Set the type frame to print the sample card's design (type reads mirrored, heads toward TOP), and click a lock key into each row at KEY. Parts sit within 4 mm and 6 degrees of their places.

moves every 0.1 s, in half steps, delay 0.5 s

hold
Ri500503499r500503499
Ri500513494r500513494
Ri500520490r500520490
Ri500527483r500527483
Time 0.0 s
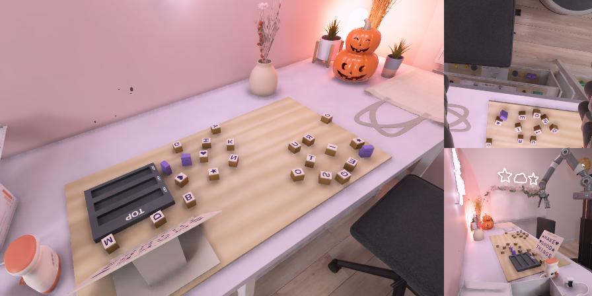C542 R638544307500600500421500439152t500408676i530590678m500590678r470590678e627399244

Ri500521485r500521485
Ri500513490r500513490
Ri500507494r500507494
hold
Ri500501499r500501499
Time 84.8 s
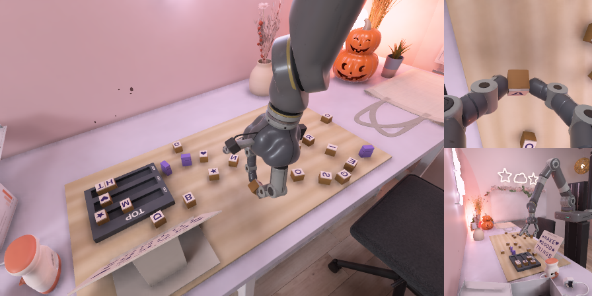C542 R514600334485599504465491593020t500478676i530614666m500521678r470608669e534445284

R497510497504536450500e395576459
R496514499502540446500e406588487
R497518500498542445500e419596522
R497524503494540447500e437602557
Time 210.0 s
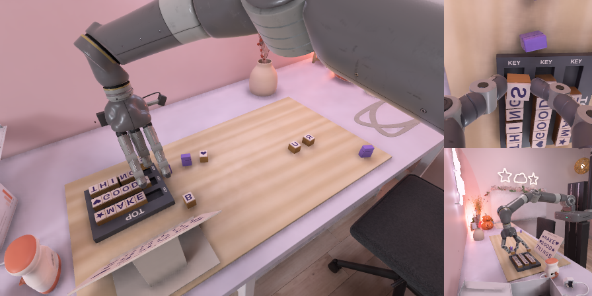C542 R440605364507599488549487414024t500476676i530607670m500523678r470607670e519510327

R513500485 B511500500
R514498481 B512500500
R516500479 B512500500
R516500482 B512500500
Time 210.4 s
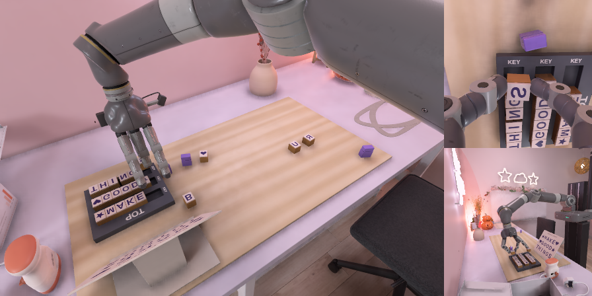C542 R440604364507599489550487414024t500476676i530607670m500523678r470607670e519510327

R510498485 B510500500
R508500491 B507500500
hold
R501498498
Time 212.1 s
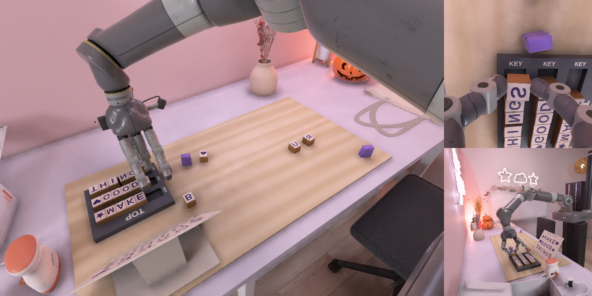C542 R439608364507599487553485417024t500476676i530607670m500523678r470607670e520506337

R503504497509500505500
R503506497510500506500
R503504497509500505500
R500502497
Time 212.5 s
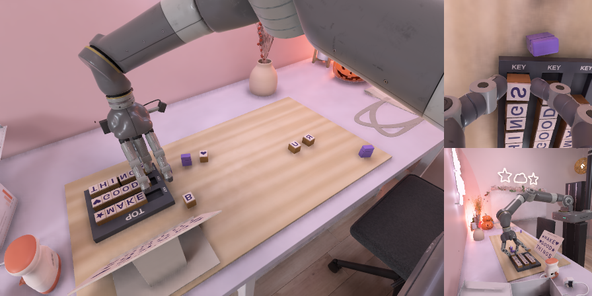C542 R439610364506599487554486417024t500476676i530607670m500523678r470607670e520507337

hold
hold
hold
Rt500503499m500496499
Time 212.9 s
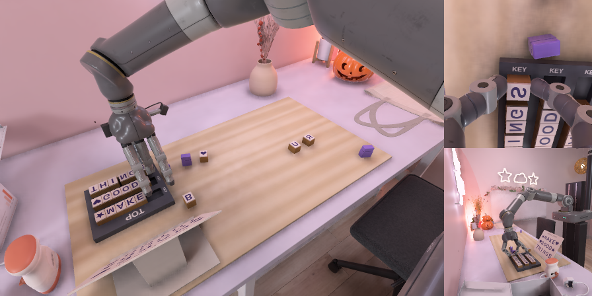C542 R439612364503600494554493416024t500476676i530607670m500524678r470607670e523505338

Rt500501500m500499500
Rt500499500m500501500
Rt500498500m500502500
Rt500496500m500503500
hold
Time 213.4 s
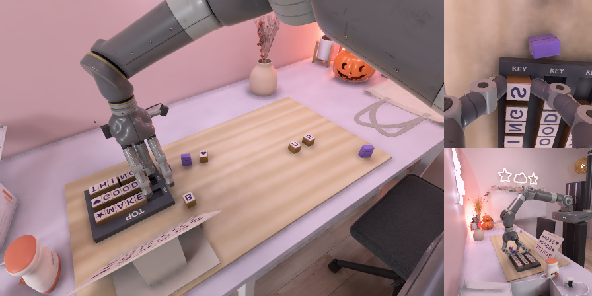C542 R439612364502600495554494416024t500476676i530607670m500524678r470607670e524504338

Rt500497500i500505497m500501500r500505497
Ri500511493r500511493
R503496500i500513491m500499500r500513491
R513478503500504500500i500511492r500510492
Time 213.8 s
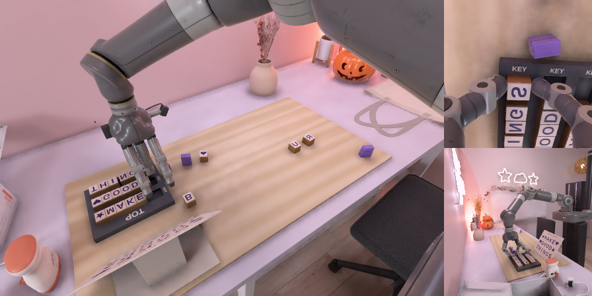C542 R439612364502600495555494416027t500475676i530607670m500525678r470607670e524504338

R527458508503510497500i500507494r500506495
R556456517505522491500r500504496
R583470527506534487500i500502498m500501500r500504496e543458503
R596486533506542484500e541470504
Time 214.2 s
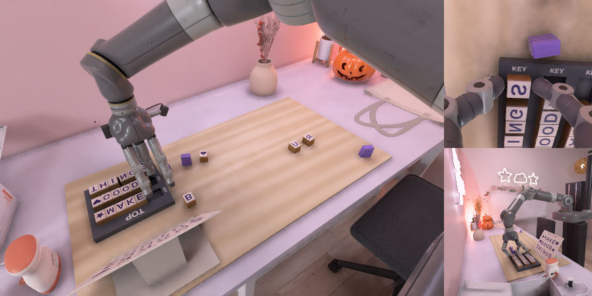C542 R439612364502600495555494416032t500472676i530612667m500527678r470613667e524504338

R596496533506544481500i500501499r500505496e533478502
R590502531505540483500
R583508527503534484500r500503497
R562514523502524489500
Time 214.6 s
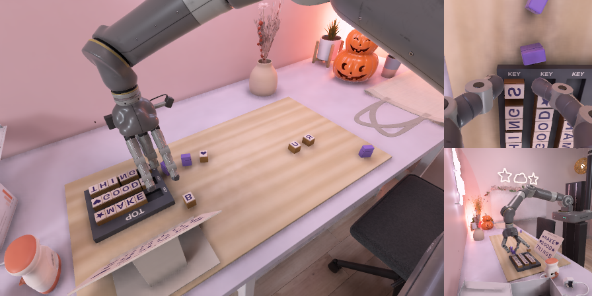C542 R446605366505600497547495412032t500471676i530623658m500526678r470622660e528497338

R541518514501512493500
R519512506
R506504502
hold
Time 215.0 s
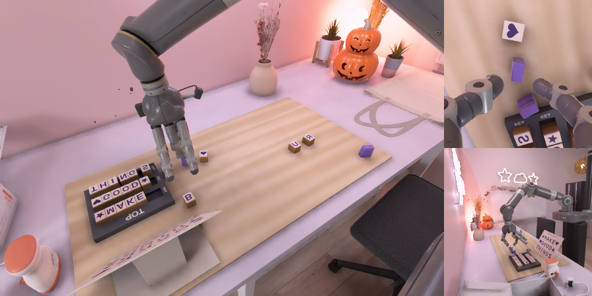C542 R467603373516599498516496401033t500471676i530624657m500527678r470624657e537491339

hold
R500514497
R501528498
R501534498498498499500
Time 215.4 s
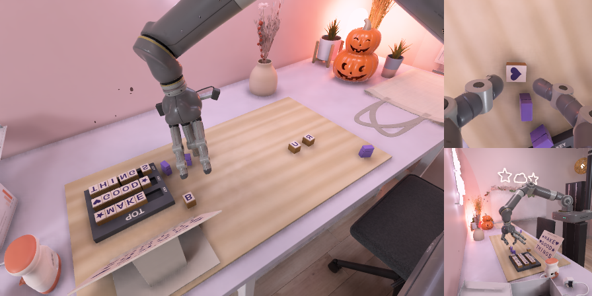C542 R477606377521598497504496400033t500471676i530624657m500527678r470625657e540491339

R500528500
R500520500
R500512500
hold
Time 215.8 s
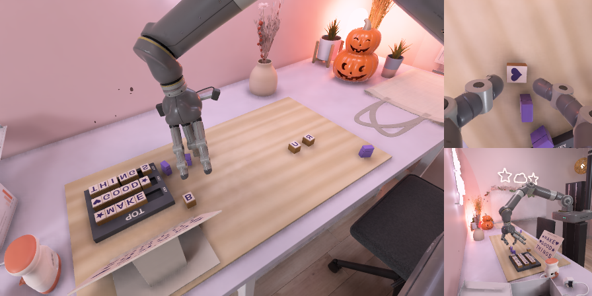C542 R477607377521598497505496400033t500471676i530624657m500527678r470625657e539492340

hold
hold
Rt500506500m500494500
hold
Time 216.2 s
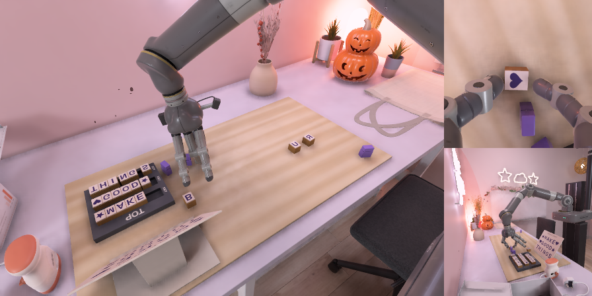C542 R477614377522598497506495400033t500471676i530624657m500527678r470625657e538496341

Rt500506500m500494500
Rt500502499m500497499
Rt500504498i500496504m500493497r500495504
Ri500493506r500493506
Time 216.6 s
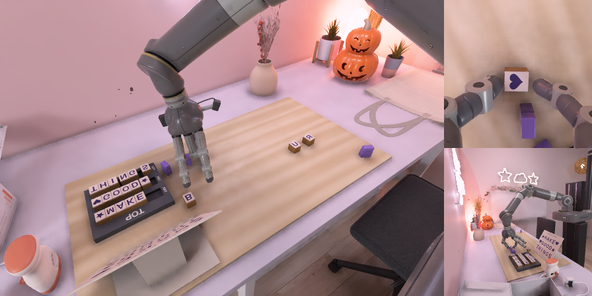C542 R477614376522598497506495400033t500471676i530624657m500527678r470625657e537496341

Rt500505499i500493506m500493498r500493506
Rt500505499i500494505r500492506
Ri500494504r500492506
Rr500493505
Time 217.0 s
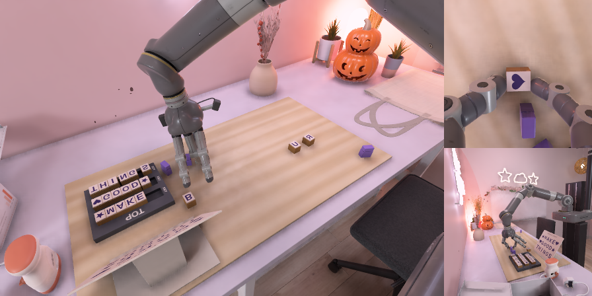C542 R477614376522598497506495400025t500475677i530624657m500524679r470625657e538496341

Ri500497502r500494504
R500482500i500495503e510494501
R498450499
R494436489500518500500
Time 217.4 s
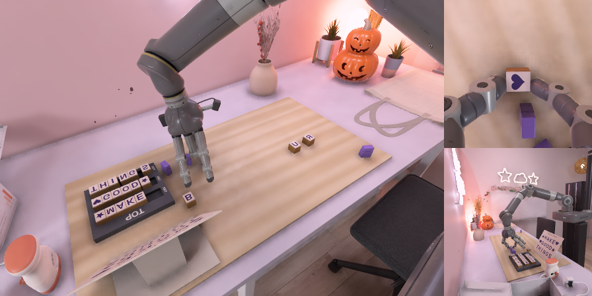C542 R477614376522598497506495400024t500476676i530617663m500523678r470617664e538496341

R480444474499550502500
R472464465497574500500
R471480467497582500500
R475488468496584502500e512504505
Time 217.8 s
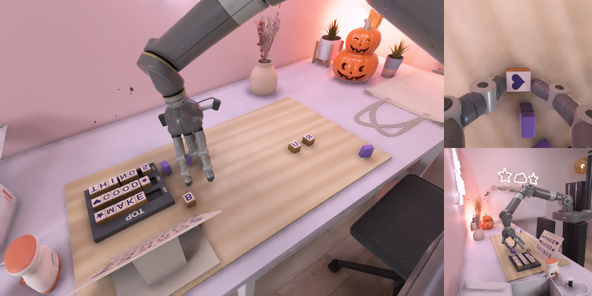C542 R477613376521598497506495400024t500476676i530612667m500523678r470609669e538495341

R477492469496586502500e522502506
R479496469497586503500e526494504
R478498467497584503500e530488502
R478498467497584503500
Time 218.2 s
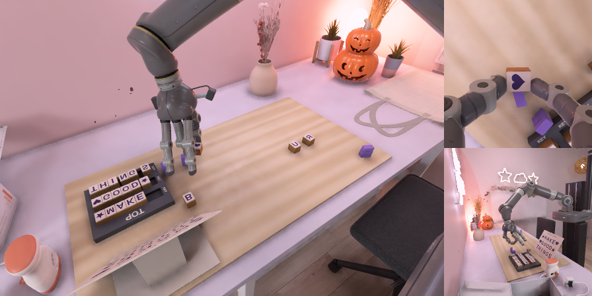C542 R473601371518598490473495404024t500476676i530608669m500523678r470608669e539489339

R479498469499582504500
R481500467499582504500e507448474
R481500464499582504500e480426453
R479502466500580506500e468424445
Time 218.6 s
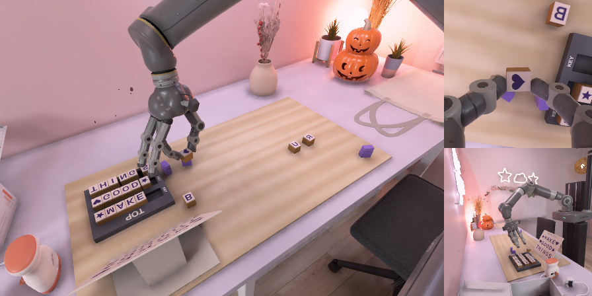C542 R467600364507598479420493440024t500476676i530608669m500523678r470608669e542489339

R478504465502580504500e463430442
R478506465502580504500e452438437
R473508461503580503500
R473514461503572503500
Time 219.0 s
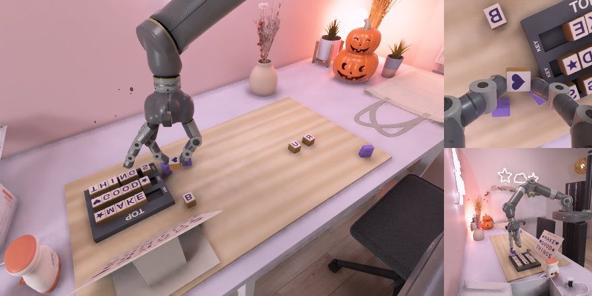C542 R462600357491597479400491500024t500476676i530608669m500523678r470608669e545482337

R479522469502550501500
R487524481502528501500
R492514491
hold
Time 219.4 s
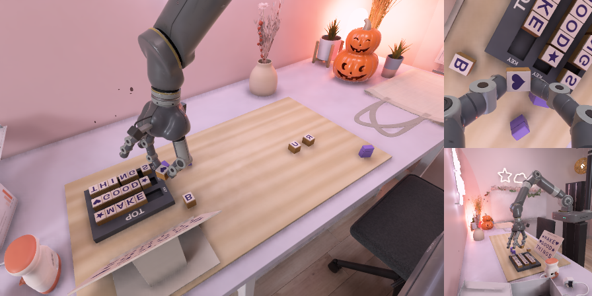C542 R457601349479597489419489558024t500476676i530608669m500523678r470608669e536467324

hold
R502500501500500500500
R500504500500502500500
R498514499500506500500
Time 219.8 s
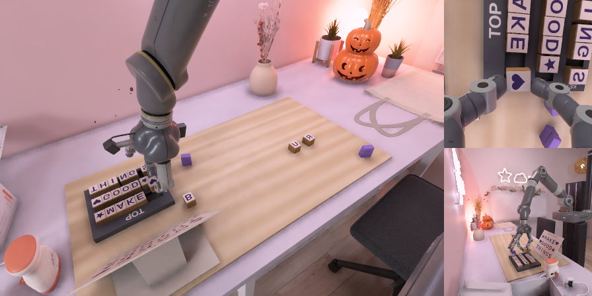C542 R452605343475597500449487585024t500476676i530608669m500523678r470608669e526462314

R498522499500508500500
R498520499
R501516498
R501510498
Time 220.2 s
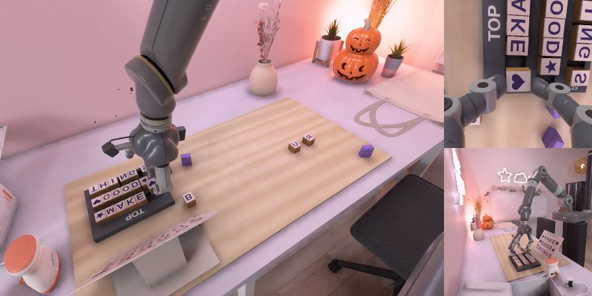C542 R452605343475597500449487585024t500476676i530608669m500523678r470608669e526462314

R501506498
R501502498497500500500
R500502500494502498500
R497504503491500495500
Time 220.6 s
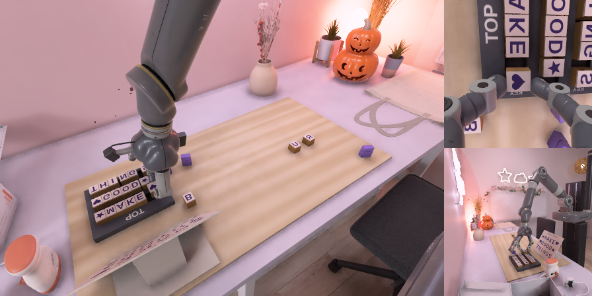C542 R452609342475597501453487587024t500476676i530608669m500523678r470608669e523464314

R497504503490500494500
R499504504493500496500
R500502503497500497500
R500500500498500499500
